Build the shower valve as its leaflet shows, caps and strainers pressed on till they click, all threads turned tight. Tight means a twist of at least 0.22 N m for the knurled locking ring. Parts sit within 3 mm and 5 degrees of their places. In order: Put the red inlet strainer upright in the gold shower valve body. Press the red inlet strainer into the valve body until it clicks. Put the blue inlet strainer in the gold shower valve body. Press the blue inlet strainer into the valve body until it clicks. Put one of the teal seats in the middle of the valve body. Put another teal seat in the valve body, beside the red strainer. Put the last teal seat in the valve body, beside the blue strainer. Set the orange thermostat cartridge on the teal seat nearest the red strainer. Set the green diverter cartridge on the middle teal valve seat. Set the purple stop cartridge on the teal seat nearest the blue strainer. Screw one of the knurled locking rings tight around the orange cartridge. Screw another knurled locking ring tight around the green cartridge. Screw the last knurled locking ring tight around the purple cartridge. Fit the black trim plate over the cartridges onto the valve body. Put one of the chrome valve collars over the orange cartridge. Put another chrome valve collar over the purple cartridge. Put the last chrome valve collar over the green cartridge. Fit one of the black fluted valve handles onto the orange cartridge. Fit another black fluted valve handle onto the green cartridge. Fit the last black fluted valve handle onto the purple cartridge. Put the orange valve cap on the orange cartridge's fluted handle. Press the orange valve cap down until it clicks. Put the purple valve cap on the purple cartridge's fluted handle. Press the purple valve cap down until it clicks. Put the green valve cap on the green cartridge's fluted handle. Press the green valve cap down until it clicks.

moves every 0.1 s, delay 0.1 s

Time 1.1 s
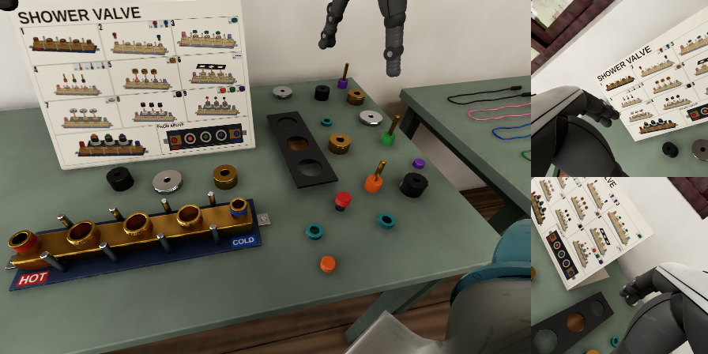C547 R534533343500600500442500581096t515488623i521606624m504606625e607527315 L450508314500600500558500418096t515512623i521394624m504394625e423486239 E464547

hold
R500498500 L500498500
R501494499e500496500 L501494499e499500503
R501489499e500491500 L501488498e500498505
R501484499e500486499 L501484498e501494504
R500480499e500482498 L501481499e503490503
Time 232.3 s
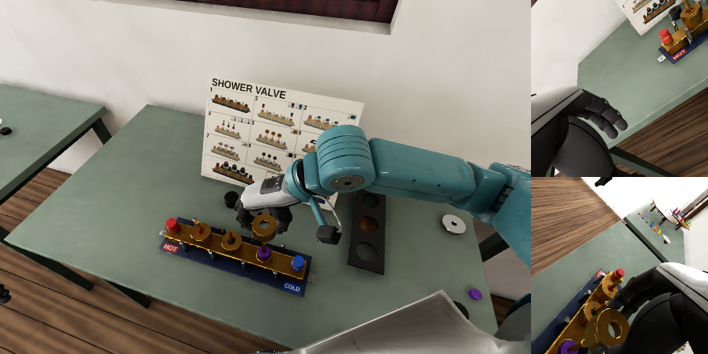C550 R501609312500600500404500528040t515517624i525572625m506573626e595577305 L386615273500600500487500401056t515489624i524418626m506417625e374533187 E481550

R499538500
R499540500
R500537500
R500531500
R500524499
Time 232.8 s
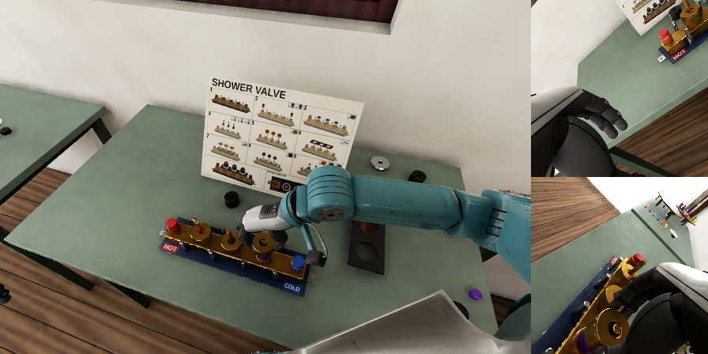C550 R500629312500600500404500528040t515517624i525572625m506573626e596584299 L386615273500600500487500401056t515489624i524418626m506417625e374533187 E481550

R501515499
R501508499
R501504500
R499502501
R498501502
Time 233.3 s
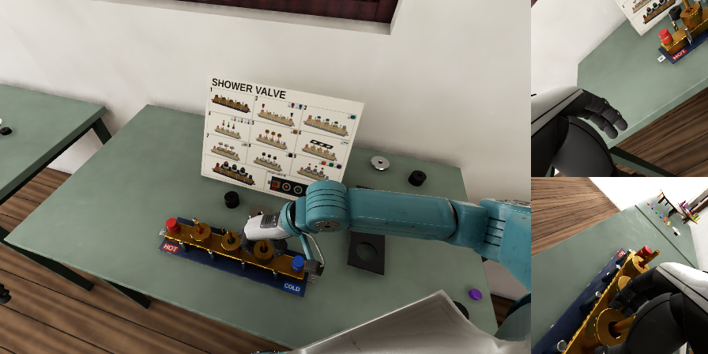C550 R501634312500600500404500528040t515517624i525572625m506573626e596585297 L386615273500600500487500401056t515489624i524418626m506417625e374533187 E481550

hold
R498499501
R498499500
R499499499
R501499499
R501500501
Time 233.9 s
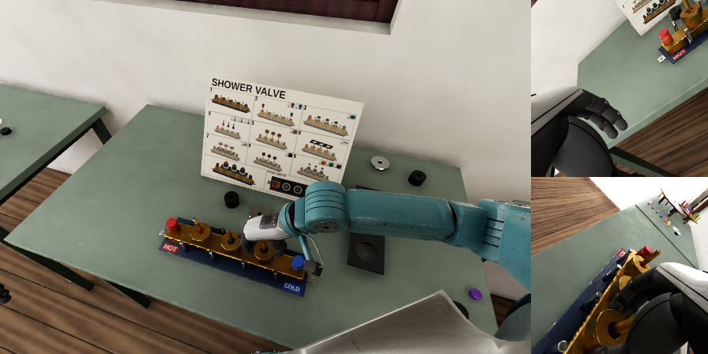C550 R501634312500600500404500528041t515516624i525571625m506572626e596585297 L386615273500600500487500401056t515489624i524418626m506417625e374533187 E481550

R501500502
R500501502
R499502501
R499503501
R499503500500503500500
R500503500500519500500
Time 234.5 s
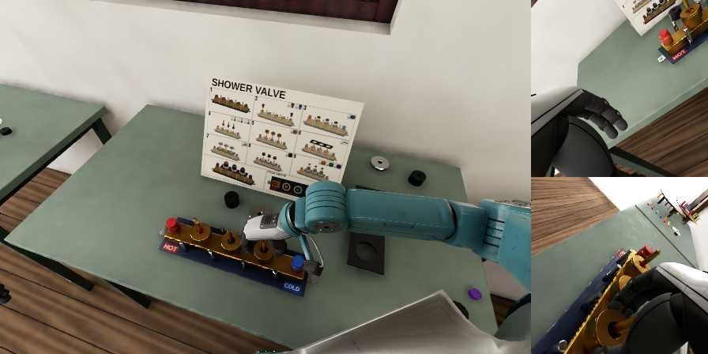C550 R500635312500600500404500528041t515516624i525571625m506572626e596586297 L386615273499600500487500401056t515489624i524418626m506417625e374533187 E481550

R500503501500537500500
R500503501500546500500
R500503500500548500500
R500503500500548500500
R500503500500545500500
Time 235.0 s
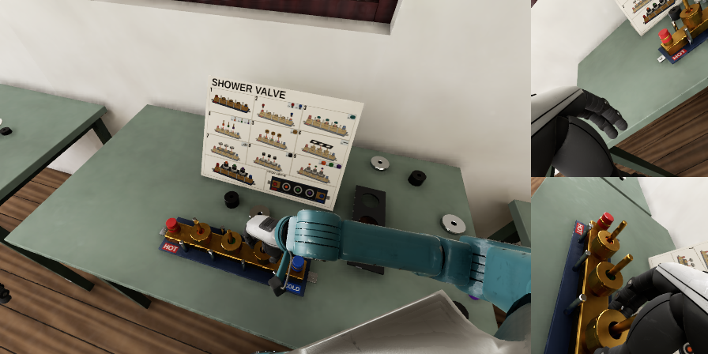C550 R500635312499600500438500578040t514516624i525571625m506572626e588598285 L386615273500600500487500401056t515489624i524418626m506417625e374533187 E481550

R500503499500529499500t504520497i498493499m500492498
R500503499500512499500
hold
hold
R500503500t503515498i499494499m500493499
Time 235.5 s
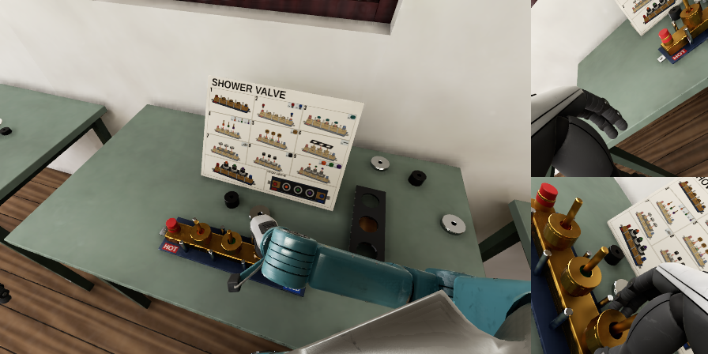C550 R501635313500600501477499597041t514516624i524571625m506573626e577606277 L386615273499600500487500401056t515489624i524418626m506417625e374533187 E481550

R498502503t501505500i500498500m500498500
R488502508t500499500i500501500m500501500
R477502514i500502500m500502500
R478501524t500502500i500504500m500503500
R488501532t500504500i500503500m500503500e489494517
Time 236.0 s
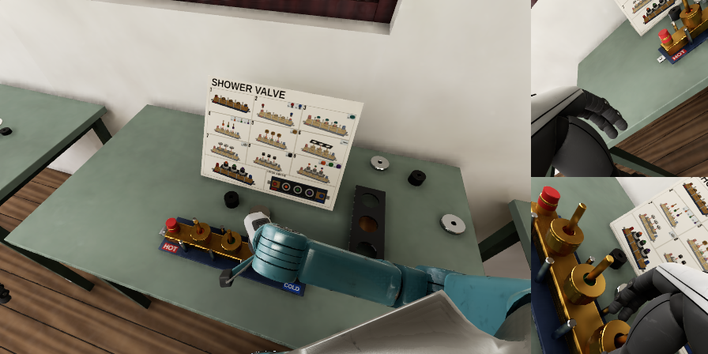C550 R495635316500600500476500597050t515508624i524572625m506573626e569606281 L386615273500600500487500401056t515489624i524418626m506417625e374533187 E481550

R505500532t497502500i500507500m500507500
R519500527t496495499i500512500m500512499
R527501514t492490499i500514500m500513499
R529501499t491486499
R522502482t492483499m500504500
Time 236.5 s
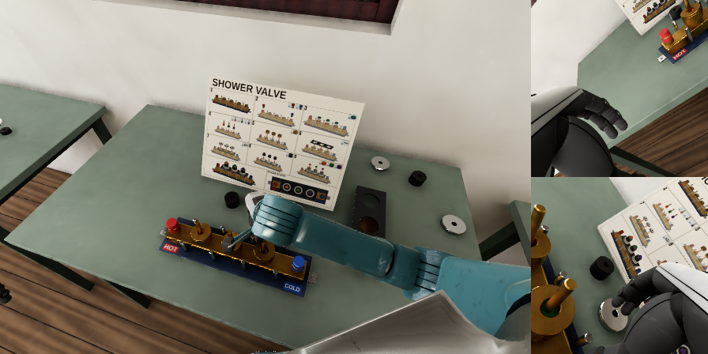C550 R499635328500600501478499597056t519513624i524585626m506585625e574604284 L386616273500600500487500401056t515489624i524418626m506417625e374533187 E481550

R511502471t496482498i500501500
R495501471t501485498
R482501478t504491499
R475501491t504501501e476506501
R474500504t504508502e474503508
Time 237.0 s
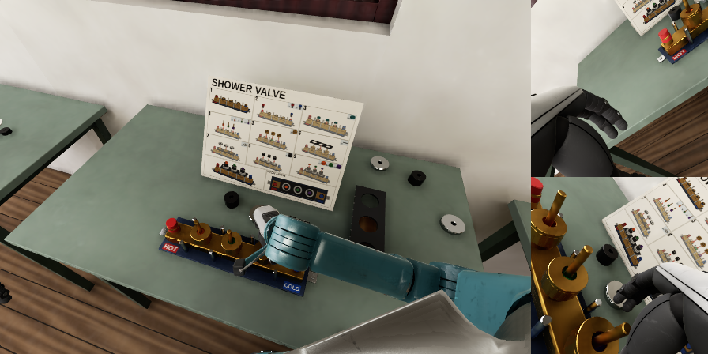C550 R501636318500600500477500597080t511494623i524589625m506589625e577605279 L386615273500600500487500401056t515489624i524418626m506417625e374533187 E481550

R480500516t503510501e480499512
R490500525t502512501
R505500528t499513501
R519500524t496511500
R528501511t493507500
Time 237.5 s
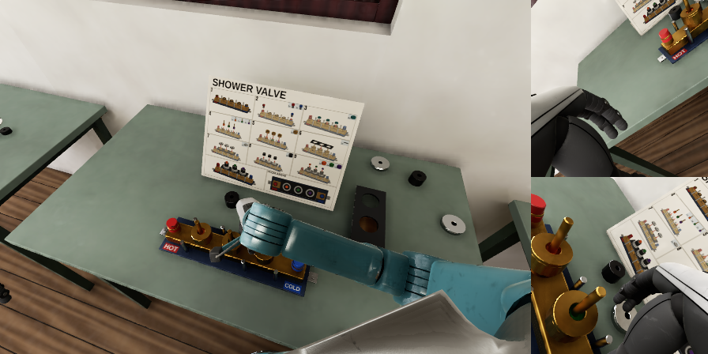C550 R494635327500600500477500597068t522506625i524589625m506589625e571604285 L386616273500600500487500401056t515489624i524418626m506417625e374533187 E481550

R530502496t492501500
R523502482t493495500
R512502473t496491500
R496502471t500488500
R483501475t504488500
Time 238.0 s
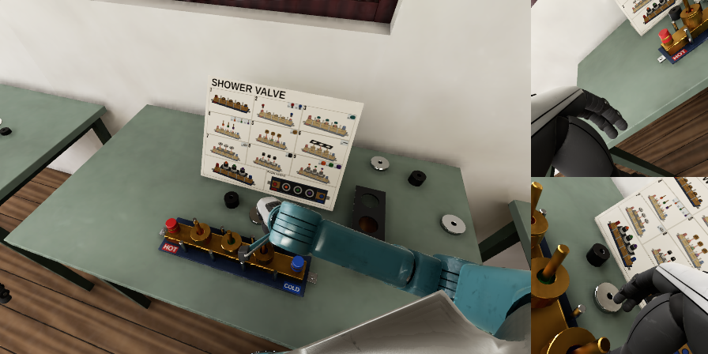C550 R504636322500600500477500597062t507512624i524589625m506589625e579604279 L386615273500600500487500401056t515489624i524418626m506417625e374533187 E481550

R472500488t509491500e476506500
R470500503t512498501
R478500519t510503501
R489500528t505505501
R505500528t501506501
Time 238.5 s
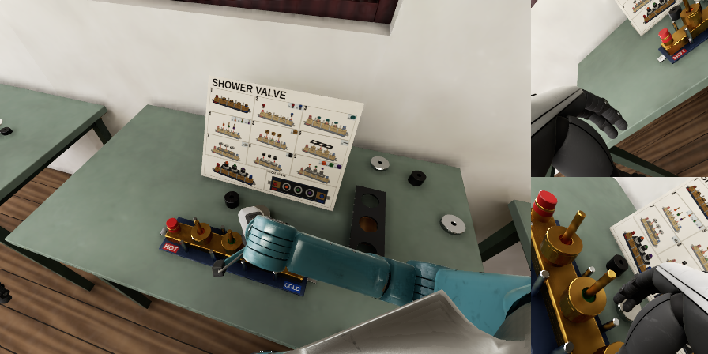C550 R493636321500600500476500597076t519498624i524589625m506589625e568606282 L386616273500600500487500401056t515489624i524418626m506417625e374533187 E481550

R519500523t498506500
R529500511t494505500
R531501496t491501500
R524502481t489495500e527498490
R513503470t492490499
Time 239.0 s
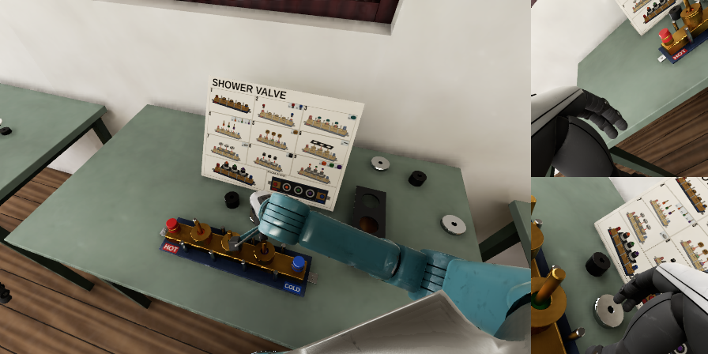C550 R503635327500600501477499597059t517515625i524589625m506589625e578603282 L386616273500600500487500401056t515489624i524418626m506417625e374533187 E481550

R496503468t497487499
R482501474t502487499
R472500488t507491500
R470500504t509497501
R477500519t509501501
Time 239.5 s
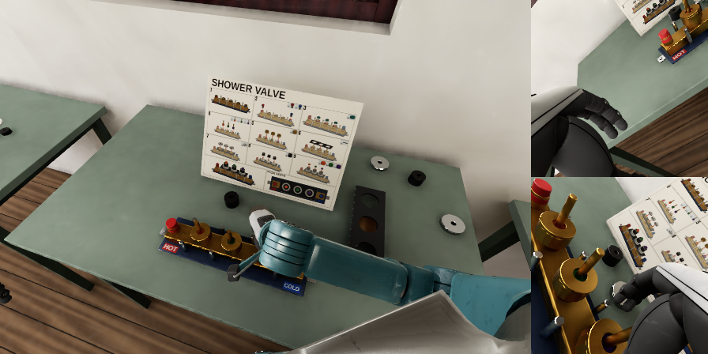C550 R498636317500600500476500597076t508498623i524589625m506589625e574606278 L386615274500600500487500401056t515489624i524418626m506417625e374533187 E481550

R489500528t506505501
R506500529t502506501
R519500524t498507501e518492511
R529500511t494506500
R533501497t491502500
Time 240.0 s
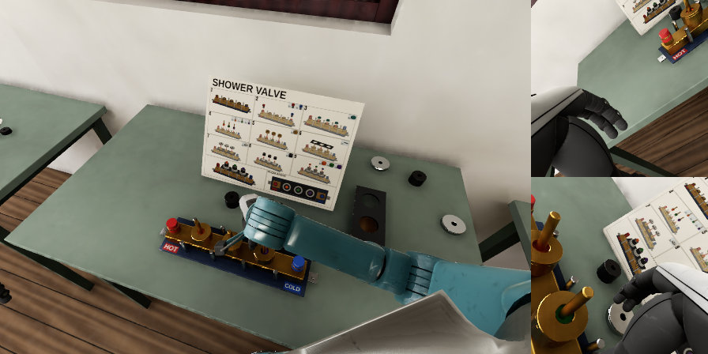C550 R497636329500600500477500597068t524506625i524589625m506589625e573604284 L386616273500600500487500401056t515489624i524418626m506417625e374533187 E481550

R525502480t490496499
R513503469t492491499
R496503467t495486499
R485502470t500483500
R487501471t506477501
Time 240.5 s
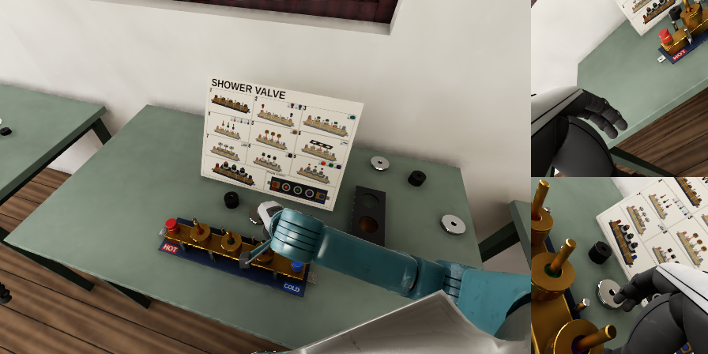C550 R503636320500600502477498597053t503521622i524589625m506589625e577605278 L386616273499600500487500401056t515489624i524418626m506417625e374533187 E481550

R493500470t515471501
R496501475t521466501
Rt512491500
Rt503506501
R501501501t499510502
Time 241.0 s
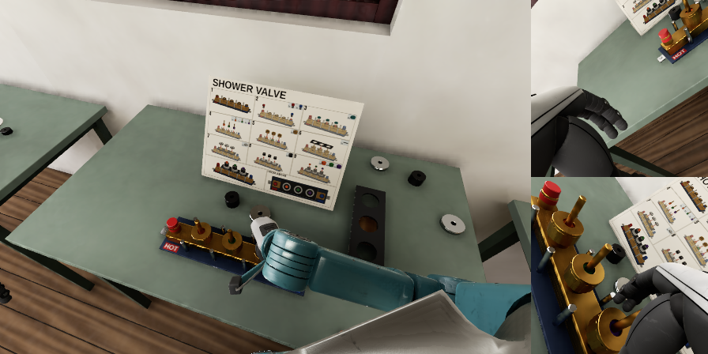C550 R501636312500600500476500597080t517494623i524589625m506589625e577607275 L386616274500600500487500401056t515489624i524418626m506417625e374533187 E481550

Rt498508501
hold
R500500499
R500501499
hold
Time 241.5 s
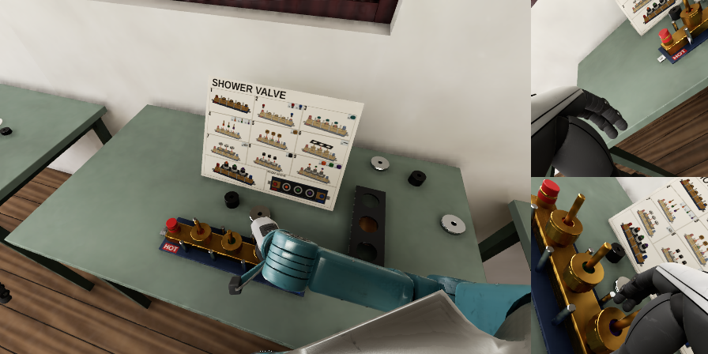C550 R501636312500600500477500597071t515504625i524589625m506589625e577607274 L386616273500600500487500401056t515489624i524418626m506417625e374533187 E481550

hold
hold
hold
Rt500504500i500495500m500495500
hold
Rt500504500i500495500m500495500
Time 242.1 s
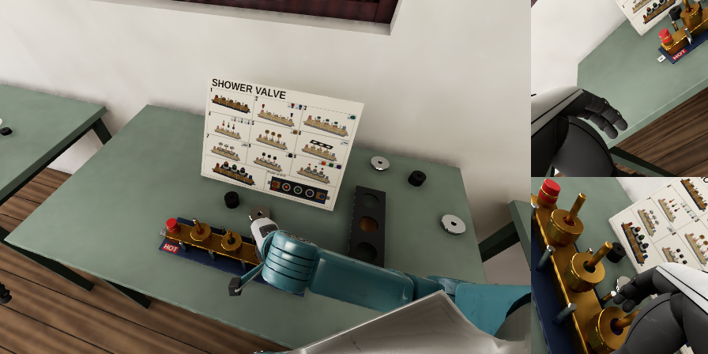C550 R501636312500600500477500597066t515505625i524587625m506587625e577607274 L386616273500600500487500401056t515489624i524418626m506417625e374533187 E481550

Rt500504500i500495500m500495500
Rt500504500i500495500m500495500
Rt500504500i500495500m500495500
Rt500504500i500495500m500495500
Rt500504500i500495500m500495500
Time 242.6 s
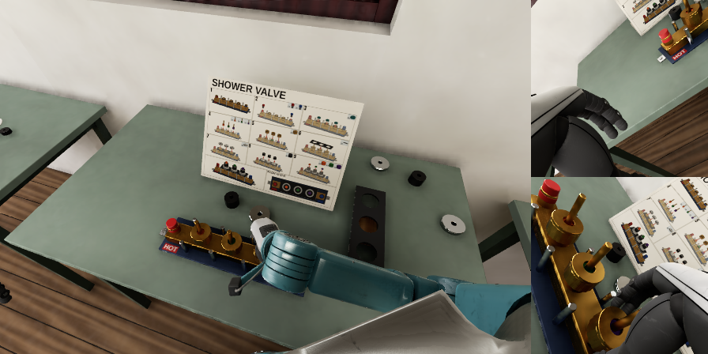C550 R501636312500600500477500597052t515512625i524578625m506579625e577607274 L386616273500600500487500401056t515489624i524418626m506417625e374533187 E481550

Rt500504500i500495500m500495500
Rt500504500i500499500m500501500
Rt500505500i500501500m500501500
Rt500505500
Rt500505500
Rt500505500
Rt501512498i499493499m500493498
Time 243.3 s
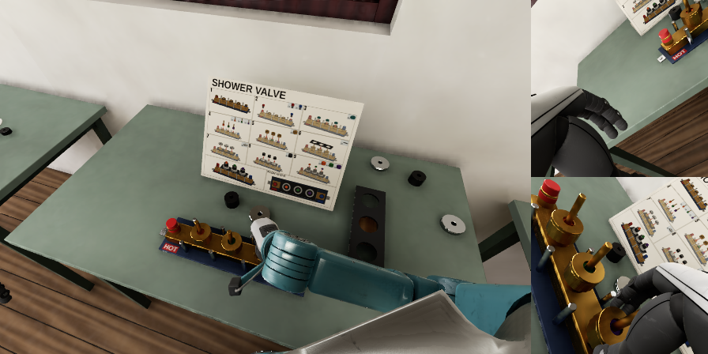C550 R501636311500600500477500597043t515519625i524578626m506578626e577607274 L386616273500600500487500401056t515489624i524418626m506417625e374533187 E481550

Rt502526493i499485497m500486496
Rt503536487i498480495m499480494
Rm499482494
R500499500500506500500t504536487i497480496m499480494
R500499500500515500500e485505495
R500499500500523500500
R501499501500526500500
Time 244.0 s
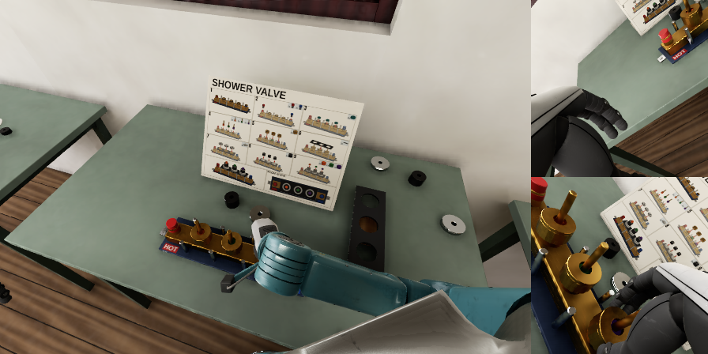C550 R501636311500600500490500600039t511521624i524575625m506577625e574608273 L386616273500600500487500401056t515489624i524418626m506417625e374533187 E481550

R503500500500526500500t510536486
R504500500500527499500t513537487m499479493
R504500500500522499500
R503499499500512499500t516537487i496482495
Rt518537487
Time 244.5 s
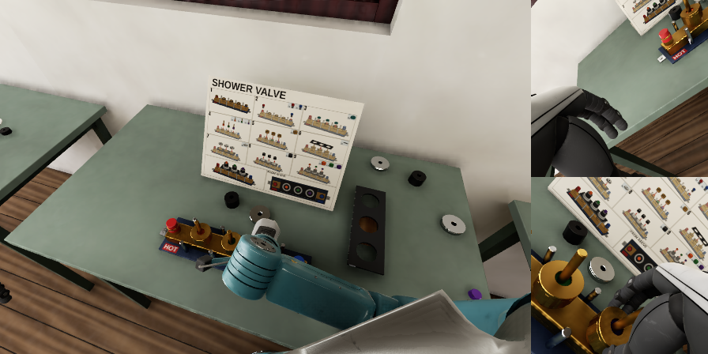C550 R501636312499600501529500596038t506522624i526574626m507576625e561611267 L386616273500600500487500401056t515489624i524418626m506417625e374533187 E481550

hold
Rt519537486i496481495
Rt510520496i497490498m499490497
R501499499t499500500i500499500m500499500
Rt499499500i500501500m500501500
Rt500498500i499501500m500501500
Rt501498500i499501500m500502500
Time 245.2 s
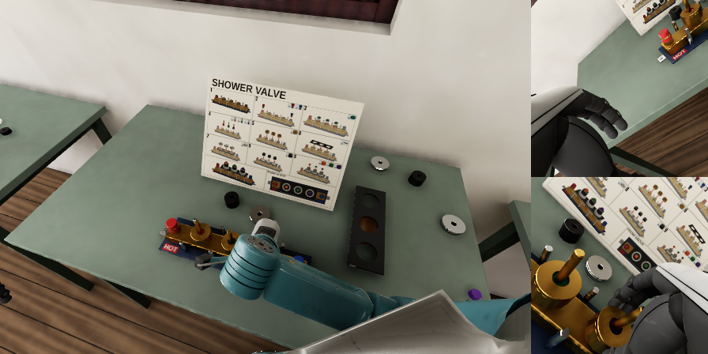C550 R501636312500600501531499595042t506520624i527576626m507578626e560611267 L386616273500600500487500401056t515489624i524418626m506417625e374533187 E481550

Rt501498500i499502500m500502500
Rt504491500i499507500m500508500
Rt506487500i498513499m500512499
Rt506484500i498516499m500516499
Rt505483501i499516500m499517500
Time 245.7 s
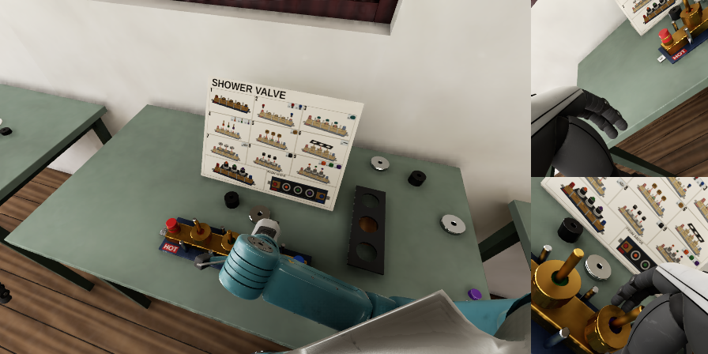C550 R501636311500600500532500595063t511510624i525587625m507588625e560611267 L386616273500600500487500401056t515489624i524418626m506417625e374533187 E481550

Rt503483500i499512500m499516500
Rt502487499i500508500
Ri500505499
Rm500501500
Rm500499500
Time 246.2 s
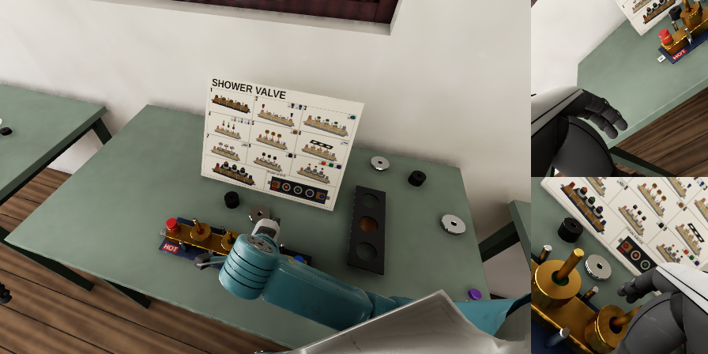C550 R501636311500600500532500595096t515489623i524602625m506606625e560611267 L386616273500600500487500401056t515489624i524418626m506417625e374533187 E481550

Ri500503499
hold
hold
hold
hold
R499496500500498500500
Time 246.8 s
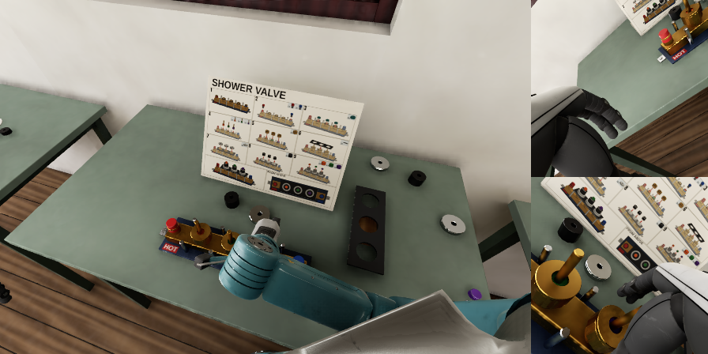C550 R501636311500600500532500595096t515489623i524603625m506605625e560611267 L386616273500600500487500401056t515489624i524418626m506417625e374533187 E481550

R498490500500495501500e503499507
R499487499501491501500e506498510
R500488499501487500500
R500490500500483500500
R500490500500482500500
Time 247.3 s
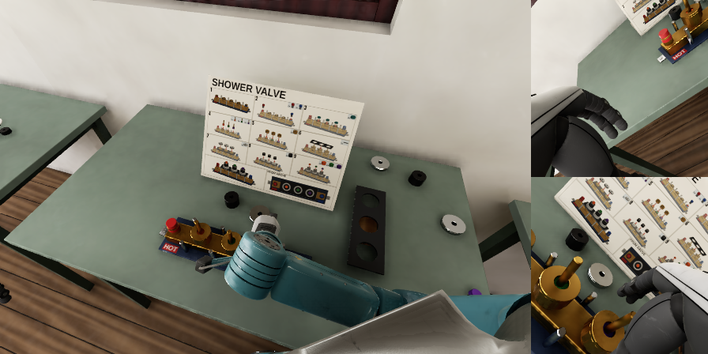C550 R501631311500600501520499598096t515489623i524603625m506605625e562610270 L386615273500600500487500401056t515489624i524418626m506417625e374533187 E481550

R500490500500482500500
R500490500500482500500
R500490501500482500500
R500490501500482500500
R500491501500481500500
